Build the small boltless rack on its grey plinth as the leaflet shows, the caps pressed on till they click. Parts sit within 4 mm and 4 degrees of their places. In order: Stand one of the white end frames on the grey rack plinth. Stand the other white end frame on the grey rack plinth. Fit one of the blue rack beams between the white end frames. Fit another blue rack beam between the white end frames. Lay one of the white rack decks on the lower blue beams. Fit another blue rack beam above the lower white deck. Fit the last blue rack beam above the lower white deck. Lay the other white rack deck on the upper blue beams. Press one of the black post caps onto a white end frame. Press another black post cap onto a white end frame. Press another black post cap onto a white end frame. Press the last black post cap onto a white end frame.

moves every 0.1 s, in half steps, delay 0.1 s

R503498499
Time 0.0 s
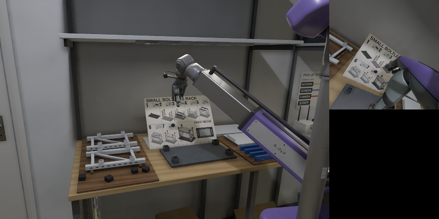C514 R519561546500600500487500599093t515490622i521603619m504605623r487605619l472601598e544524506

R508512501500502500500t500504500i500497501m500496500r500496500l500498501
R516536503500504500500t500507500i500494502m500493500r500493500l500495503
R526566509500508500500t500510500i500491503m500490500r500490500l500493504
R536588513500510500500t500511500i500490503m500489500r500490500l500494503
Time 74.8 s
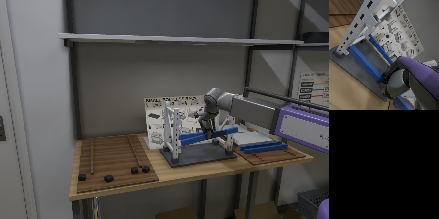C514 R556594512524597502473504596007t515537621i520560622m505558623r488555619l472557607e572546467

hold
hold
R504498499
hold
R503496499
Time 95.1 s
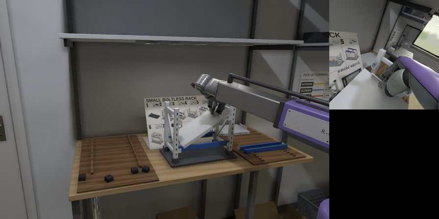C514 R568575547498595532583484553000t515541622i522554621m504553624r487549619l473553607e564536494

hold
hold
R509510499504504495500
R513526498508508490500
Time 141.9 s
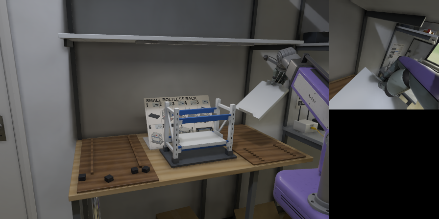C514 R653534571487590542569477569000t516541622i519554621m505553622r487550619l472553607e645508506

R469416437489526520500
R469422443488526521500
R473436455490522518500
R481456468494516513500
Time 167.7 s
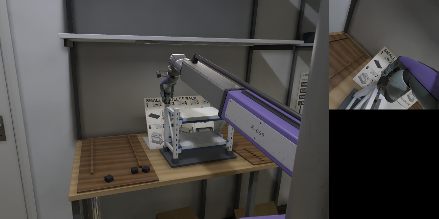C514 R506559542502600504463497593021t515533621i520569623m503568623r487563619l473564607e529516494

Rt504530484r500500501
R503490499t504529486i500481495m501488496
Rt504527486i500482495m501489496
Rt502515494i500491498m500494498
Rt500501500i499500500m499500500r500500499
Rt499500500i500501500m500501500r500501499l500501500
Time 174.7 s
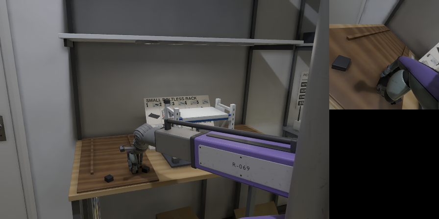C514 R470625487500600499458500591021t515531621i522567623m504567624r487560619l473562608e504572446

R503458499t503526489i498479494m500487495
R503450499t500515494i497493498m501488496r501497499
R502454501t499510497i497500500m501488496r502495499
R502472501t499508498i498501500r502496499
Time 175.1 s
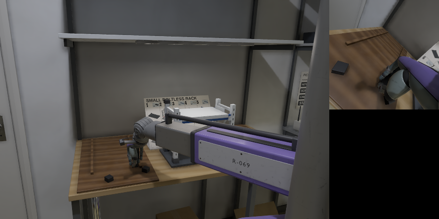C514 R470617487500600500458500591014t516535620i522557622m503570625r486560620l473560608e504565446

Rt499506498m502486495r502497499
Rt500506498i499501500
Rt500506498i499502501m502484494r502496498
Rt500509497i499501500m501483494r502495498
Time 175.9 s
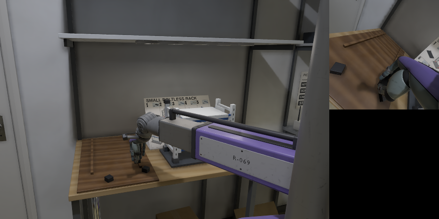C514 R476611487497600500459499591015t515534621i522557622m503569624r486560620l473560608e510561445

R594436498497502514500t500506498i498503500m501489496
R598432498497502514500t500504499i499504501
R598434498498502512500m501487495r502497499
R599434500498502512500t500511496i499499500m502482493r502495499
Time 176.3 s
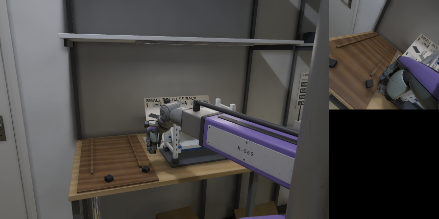C514 R493600487488599498460497592015t515534621i522558622m503570624r486560620l473560608e526554444

R597436506498502512500t501518493i498495499m502480493
R597434512498502512500t501515494i498498499m501486495r502497499
R595436518497502509500t501514495m501484495r502494499l500498500
R596438522497502508500t500510497i499501500m501486495
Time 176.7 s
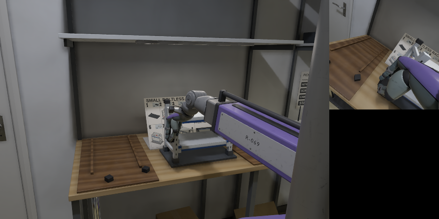C514 R515585489478598497462495592014t515534621i522557622m503569624r486560620l473559608e551542444

R595440531498502506500t500506498i499502500m501487496
R593442536498502506500t500504500i499503501m501488497
R591444544499500504500t500503499m501489497
R590446552t500502500i499504501r502495498
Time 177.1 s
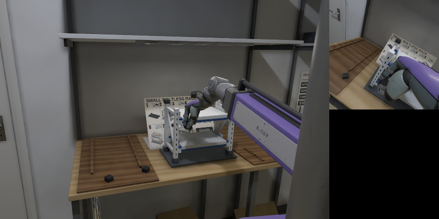C514 R531574496474597496463494593016t515532622i522557622m503569625r486559621l473558608e563535449

R587450560m501490498
R583454567t500501500m501491498
R576458573501500498500r501496499
R572460580500498494500
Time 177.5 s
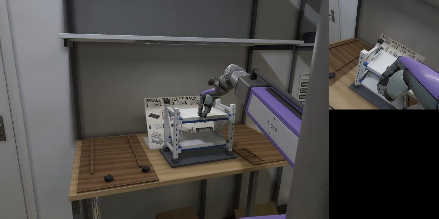C514 R550563511474597495462494592016t515532622i522557622m504569625r486559620l473558608e581524465

R569464583501498492500t500501500
R565468588501498492500
R559474594501498490500
R553478597502498488500
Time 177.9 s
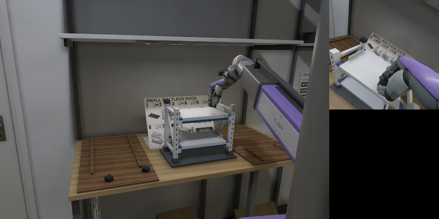C514 R564557530480598495460497592017t515531622i522557622m504568625r486558621l473558608e589517484

R548480599505498487500
R545482602505498487500
R538486604503498486500
R534490603503498486500t500501500
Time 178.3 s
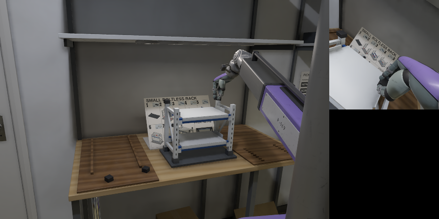C514 R573553552490599496458499591017t515531622i522557622m504568625r486558621l473558608e594511506

R528496586503498486500
R518508557503498491500r502497499
R509512529
R506506508503500499500
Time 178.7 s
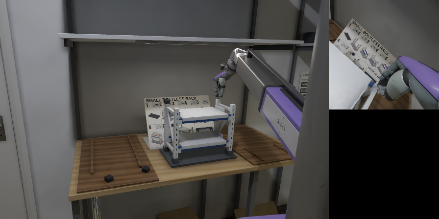C514 R577555565496600497457501590017t515531622i522557622m504568625r486558621l473558608e595511519

R502500501
hold
R501498498501500498500
hold
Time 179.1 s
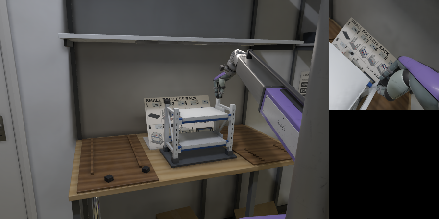C514 R577555566497600497457501590017t515531622i522557622m504568625r486558621l473558608e595511519

hold
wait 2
R499500496506498502500
R498502495510498501500
R498506495512498502500
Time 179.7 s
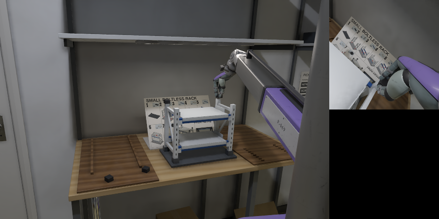C514 R577555566497600499456500590017t515531622i522557622m504568625r486558621l473558608e595512519

R497508497510498501500
R499512496506498502500
R501512496502498501500
hold
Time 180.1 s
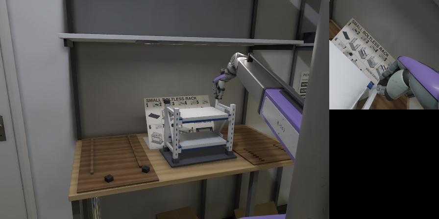C514 R576558565496600505455493589017t515531622i522557622m504568625r486558621l473558608e595516515

Rm500492497
hold
hold
R501506498
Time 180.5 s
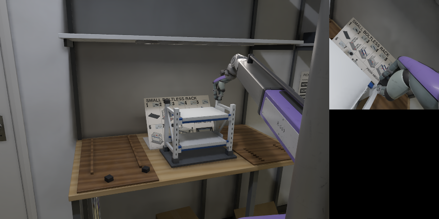C514 R576558565496600505455493589017t515531622i522558622m503569625r486558621l473558608e595516515

R501512498m501492498
R501516498
R501518496
R501518496
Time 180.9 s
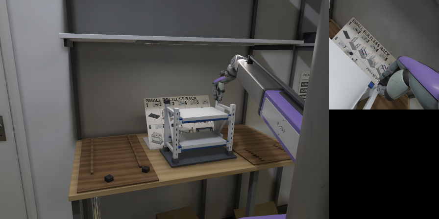C514 R576559566496600506455492589017t515531622i522558622m503569625r486558620l473558608e595517515

hold
Ri499502500
R503514499
R503508499
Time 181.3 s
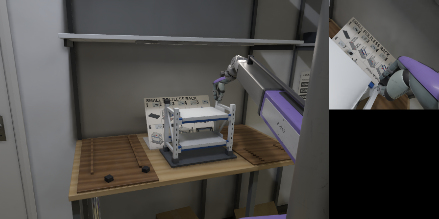C514 R576559566496600507455492589017t515531622i522558622m503569625r486558620l473558608e595518515

R501500496t501505498i499500500m501491497
R501494496t501510497i499498500m501490497
R501488496t501513495i499496499m501489496
Rt501512496m500488496
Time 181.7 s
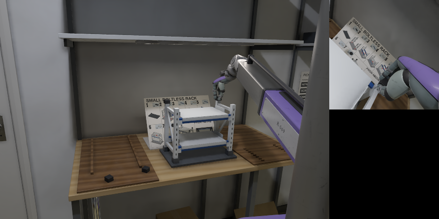C514 R576559565496600505455493589016t515532622i522557622m504569625r486558620l473558608e595517515

Rt501509497i499498500m500489497
Rt500508498
R501490498
Rt500506498i499499500m501490497
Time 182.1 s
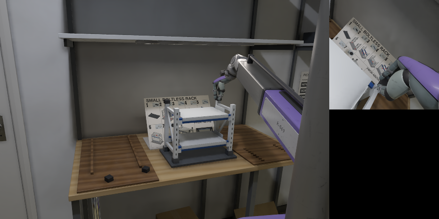C514 R576558565496600505455494589016t515532622i522557622m503568625r486558620l473558608e595516515

Rt500504499m501495499r501499500
Rt500501500i500501500m500501500r500501500
Rt500500499l500501500
Rt500499499i500501500m500501499r500501500
Ri500501500r501501500l500502500
Rt500498500i500502500m500501499r501502500l500502500
Rt500495500i499506501m500504499r500504499l500506500
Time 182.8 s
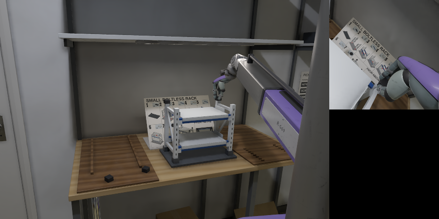C514 R576558565496600505455494589019t515531621i523559622m503571625r486559621l473559608e595516515

Rt500493501i499515501m500504499r501509499l500511500
Rt500492500i498518500m501504498r502518498l499512500
Rt500495500i498518499m501500499r503518498
Ri498510498r503513498l500504500
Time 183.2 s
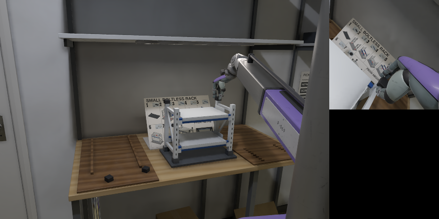C514 R576557565496600505455493589036t515523622i521574624m504575623r487572619l472570608e595516515

Ri500499499r501501500
Ri501494500m500499500r499496501l501501500
R503498497r499495501l500501500
R503492497i500496500r499497501l500502500
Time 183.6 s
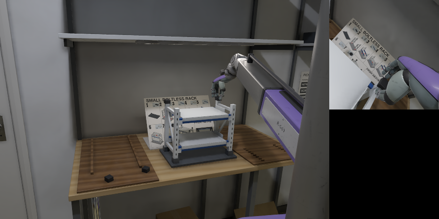C514 R576558565496600505455494589039t515522622i521577623m504574623r488577619l473573608e595516515

R503480499
R501470498l500502500
R501470498l500501500
R501478496
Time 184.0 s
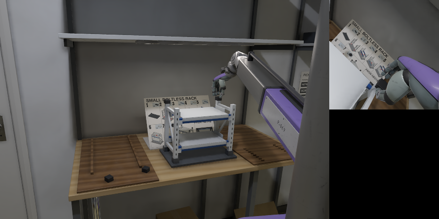C514 R576554566496600505455493589037t515522622i521573623m504574623r487574620l472575608e595512516

hold
hold
R501496498
hold
hold
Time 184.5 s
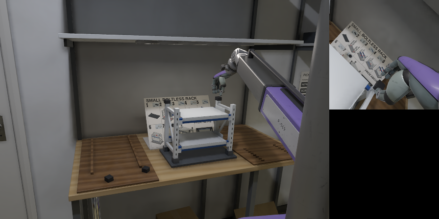C514 R576552565496600505455494589037t515522622i521573623m504574623r487574620l472576608e595510516

hold
hold
R501496496
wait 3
R482498485t500498500i500502500m500502499r500502500l500502500
R459498473501498498500
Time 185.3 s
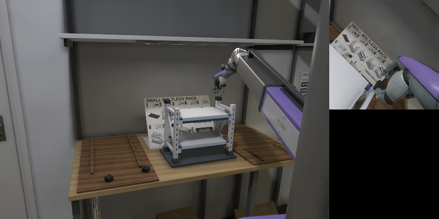C514 R576552565496600505455494589037t515522622i521573623m504574623r487574620l472576608e595510515

R432496458502496494500m500501500
R416494450502496494500
R405494444502496494500
R404496442502496494500
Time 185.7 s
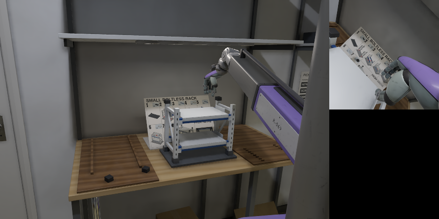C514 R559551555500600507452494588040t515520622i521575623m504575623r487576620l472577607e578510505

R406498442502496494500
R406496442502496494500
R403494443502496494500
R405496444502496494500
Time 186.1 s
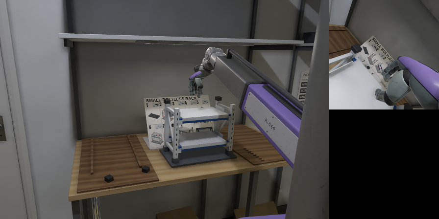C514 R539551543504600508450495586040t515520622i521575623m504575623r487576620l472577607e560510494

R406498442501494496500
R408502441501494496500
R411508440499494497500
R411516438498492499500
